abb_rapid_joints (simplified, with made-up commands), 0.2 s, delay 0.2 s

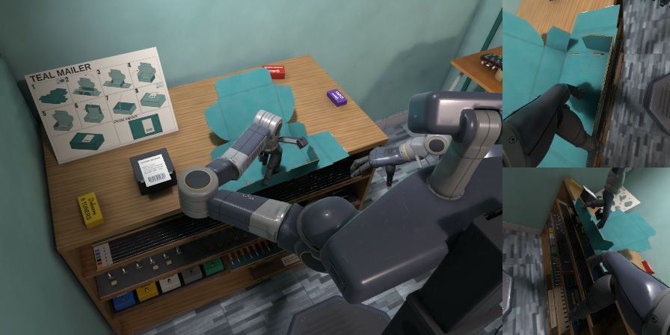R joints 95 39 -88 133 68 -81 -23, 339 -162 868, 8 11 -99, 61 78 14, 96, tips 15 -12 123, 24 105 124, 6 107 125, -10 40 66, -21 39 60. L joints 37 91 -94 91 87 -72 11, 480 128 869, -27 27 -92, -68 62 38, 96, tips 16 9 123, 24 -106 124, 6 -107 125, -10 -40 66, -22 -39 60. Torso joints 499. Base. Camera -250 533 1839, 60 -28 -75, -41 -91 1
T_ROB_R: MoveAbsJ [94.9,39.1,-88.5,132.5,67.5,-81.5,-23.1], v10, fine, tool0;
T_ROB_R: g_MoveTo 96.0;
T_ROB_R: Set_thumb [14.9,-11.8,123.1];
T_ROB_R: Set_index [23.5,105.4,124.4];
T_ROB_R: Set_middle [6.2,106.5,125.4];
T_ROB_R: Set_ring [-9.8,40.4,66.0];
T_ROB_R: Set_little [-21.0,38.8,59.7];
T_ROB_L: MoveAbsJ [37.4,90.6,-93.5,90.9,87.2,-72.2,11.2], v10, fine, tool0;
T_ROB_L: g_MoveTo 96.0;
T_ROB_L: Set_thumb [15.7,9.2,123.1];
T_ROB_L: Set_index [23.6,-105.7,124.2];
T_ROB_L: Set_middle [6.4,-107.2,124.9];
T_ROB_L: Set_ring [-9.8,-40.3,65.9];
T_ROB_L: Set_little [-21.6,-38.6,60.0];
Set_torso [498.7];
Set_base [0.0,0.0,0.0];

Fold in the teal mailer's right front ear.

T_ROB_R: MoveAbsJ [105.6,38.8,-92.5,127.7,79.2,-71.9,-37.6], v300, fine, tool0;
T_ROB_R: g_MoveTo 64.6;
T_ROB_R: Set_thumb [15.1,8.3,124.3];
T_ROB_R: Set_index [23.4,83.3,125.5];
T_ROB_R: Set_middle [6.1,86.5,125.4];
T_ROB_R: Set_ring [-9.8,40.3,66.1];
T_ROB_R: Set_little [-20.6,38.8,59.5];
T_ROB_L: MoveAbsJ [37.5,90.2,-94.4,91.8,87.4,-73.2,11.8], v50, fine, tool0;
T_ROB_L: g_MoveTo 95.8;
T_ROB_L: Set_thumb [15.5,8.0,123.1];
T_ROB_L: Set_index [23.6,-105.5,124.3];
T_ROB_L: Set_middle [7.6,-105.0,125.9];
T_ROB_L: Set_ring [-9.8,-40.4,65.8];
T_ROB_L: Set_little [-21.4,-38.6,59.8];
